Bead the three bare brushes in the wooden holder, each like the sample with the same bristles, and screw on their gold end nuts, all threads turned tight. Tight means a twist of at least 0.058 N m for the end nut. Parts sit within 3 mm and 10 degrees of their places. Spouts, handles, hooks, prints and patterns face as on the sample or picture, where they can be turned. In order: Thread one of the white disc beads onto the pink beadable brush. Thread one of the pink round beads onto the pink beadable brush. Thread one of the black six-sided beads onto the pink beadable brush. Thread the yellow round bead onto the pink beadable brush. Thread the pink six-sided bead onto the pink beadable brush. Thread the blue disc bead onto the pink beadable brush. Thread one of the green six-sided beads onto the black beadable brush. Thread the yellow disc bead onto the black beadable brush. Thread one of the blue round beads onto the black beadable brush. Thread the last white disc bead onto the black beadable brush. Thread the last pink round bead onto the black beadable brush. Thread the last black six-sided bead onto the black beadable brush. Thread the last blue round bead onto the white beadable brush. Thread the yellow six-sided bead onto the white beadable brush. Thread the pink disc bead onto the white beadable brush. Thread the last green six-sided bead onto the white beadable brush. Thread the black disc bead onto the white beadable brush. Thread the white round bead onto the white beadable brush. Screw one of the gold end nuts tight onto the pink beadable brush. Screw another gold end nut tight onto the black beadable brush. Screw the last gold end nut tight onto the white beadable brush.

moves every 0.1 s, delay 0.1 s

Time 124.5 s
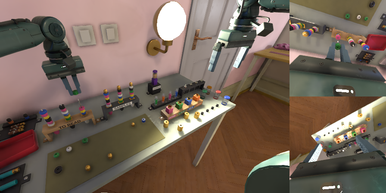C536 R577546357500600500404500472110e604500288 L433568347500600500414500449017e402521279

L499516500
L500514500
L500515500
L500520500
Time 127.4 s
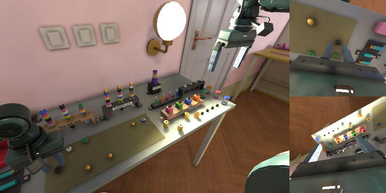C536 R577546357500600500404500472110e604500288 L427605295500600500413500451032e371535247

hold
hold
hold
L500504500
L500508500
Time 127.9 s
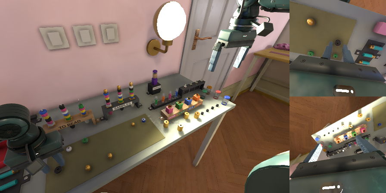C536 R577546357500600500404500472110e604500288 L427605295500600500413500451032e371535247

L500511500
L500511500
L500510500
L500508500
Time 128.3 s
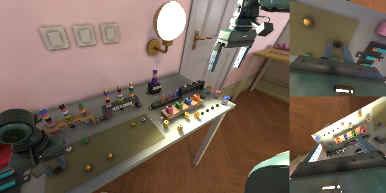C536 R577546357500600500404500472110e604500288 L427610295500600500413500451032e371538247

L500505500
hold
hold
L500500500500500500468
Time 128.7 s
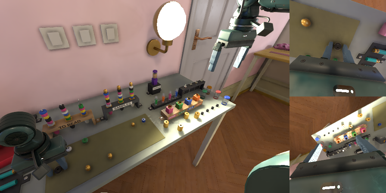C536 R577546357500600500404500472110e604500288 L427611295500600500413500451032e372538248

hold
hold
hold
hold
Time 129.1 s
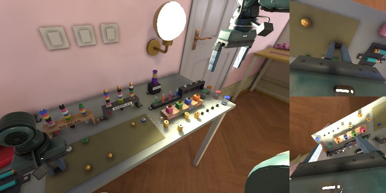C536 R577546357500600500404500472110e604500288 L427611295500600500413500451021e372538248

hold
L500492500
L500484501e502490501
L501472508
L502463516
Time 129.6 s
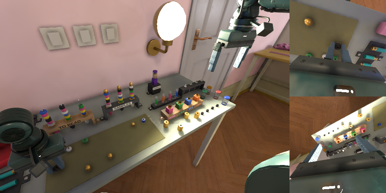C536 R577547357500600500404500472110e605500288 L427607295500600500413500451021e371537247

L504461528
L505464537500499500500
L505466541
L504467541
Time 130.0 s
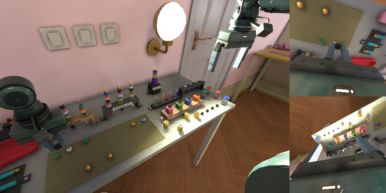C536 R577547357500600500404500472110e605500288 L429592308500600500413500450021e375530253

L504467542e521482525
L505467542500499500500
L505467542
L505469542
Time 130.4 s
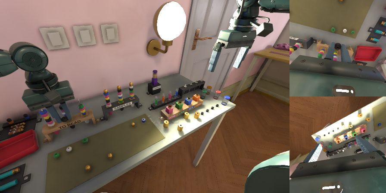C536 R577547357500600500404500472110e605500288 L431578325500600499414500450021e384524264

L504475543
L504482541
L503491533501499500500
L501497522
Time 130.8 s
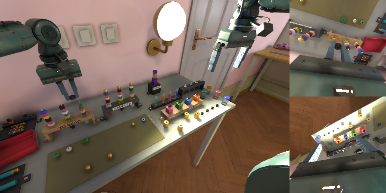C536 R577547357500600500404500472110e604500288 L433568344500600500414500449021e399521277

L500500511
L500500504500500500500
hold
hold
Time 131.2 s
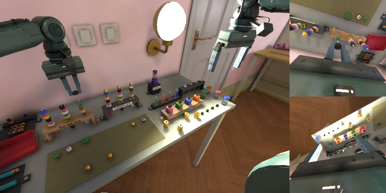C536 R577547357500600500404500472110e605500288 L433568347500600500414500449021e402521279

L500507500
L499514500
L499518500
L500516500e498504500
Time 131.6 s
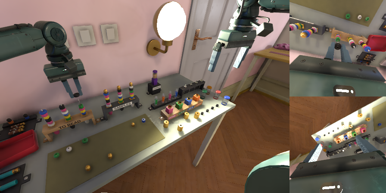C536 R577547357500600500404500472110e605500288 L433571347500600500414500449021e401522279

L500518500
L500519500
L500519500
L500515500500500500511
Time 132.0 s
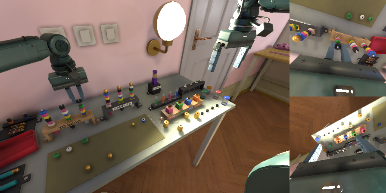C536 R577547357500600500404500472110e605500288 L433579347500600500414500449021e400525279

L500509500
L499504500
hold
hold
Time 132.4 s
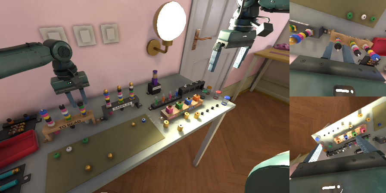C536 R577547357500600500404500472110e605500288 L433582347500600500414500449032e400527280

hold
L504499494
L508498487
L512500476
L513505467500500500496e483495485
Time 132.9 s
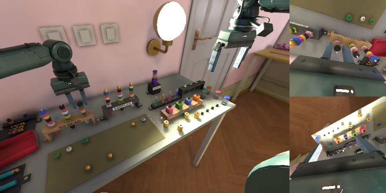C536 R577547357500600500404500472110e605500288 L435582344500600500414500449032e398527278

L504517464
L493529466500501500500
L486536468
L485537468500501500500
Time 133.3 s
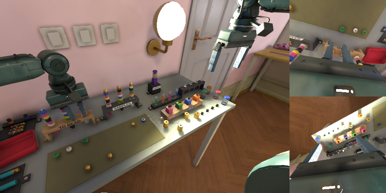C536 R577547357500600500404500472110e604500288 L436588330500600500414500449028e390527271

L485533469500501500500
L485529471
L488520477
L492511484
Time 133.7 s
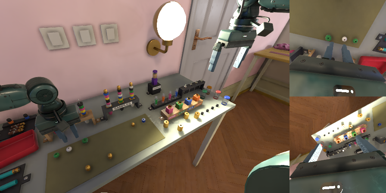C536 R577546357500600500404500472110e605500288 L429603316500600500413500451028e379535260

L496505492e497499495
hold
hold
hold
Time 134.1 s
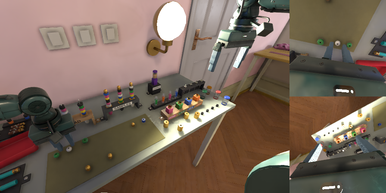C536 R577547357500600500404500472110e605500288 L428605313500600500413500451028e378535259

hold
hold
L500503500500501500500
L500507500
L500511500
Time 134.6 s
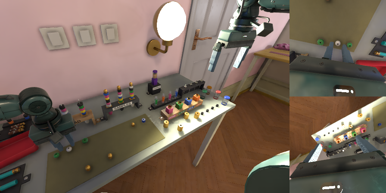C536 R577547357500600500404500472110e605500288 L428606313500600500413500451028e378535259

L500512500
L500511500
L500508500
L500505500
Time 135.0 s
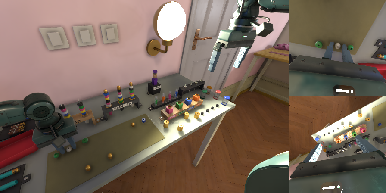C536 R577547357500600500404500472110e605500288 L428610313500600500413500451028e378537260

hold
hold
L500499500500500500472
hold
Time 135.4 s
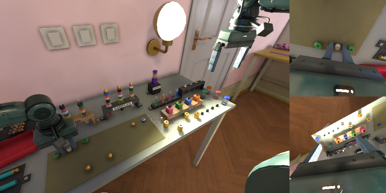C536 R577547357500600500404500472110e605500288 L428611313500600500413500451024e378537260

hold
hold
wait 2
L500493500
L500485501
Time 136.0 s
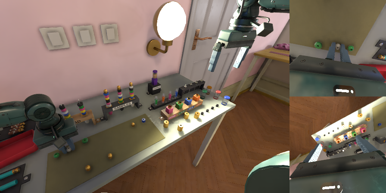C536 R577547357500600500404500472110e605500288 L428611313500600500413500451017e378537259

L501472505
L502463510
L504457519500499500500e510479510
L504457526
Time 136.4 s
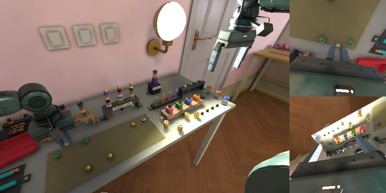C536 R577547357500600500404500472110e605500288 L428599316500600500413500451017e380531261

L505457530500499500500
L505458531
L505458531500499500500
L505460532
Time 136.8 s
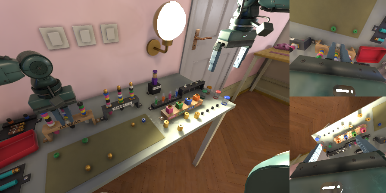C536 R577546357500600500404500472110e604500288 L430583327500600500413500450017e385526266

L506467534
L506475536500499500500e531489523
L505486530e527493519
L503495521e519497513
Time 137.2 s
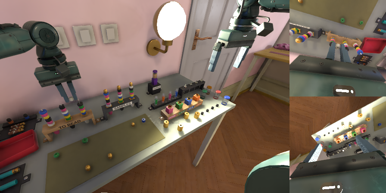C536 R577546357500600500404500472110e605500288 L433569341500600499414500449017e397521275

L501500510
hold
hold
L499500500
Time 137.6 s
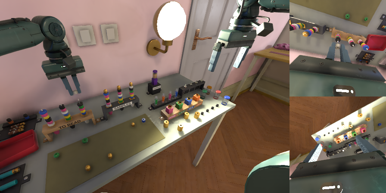C536 R577546357500600500404500472110e604500288 L433567347500600500414500449017e402520279

L499501500
L500506500
L500512500
L500516500
L500516500
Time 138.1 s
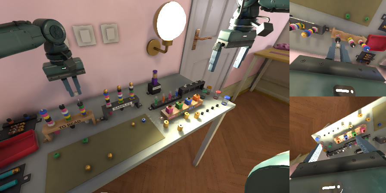C536 R577546357500600500404500472110e604500288 L433570347500600500414500449017e402521279

L500515500
L500514500
L500514500
L500513500500500500511
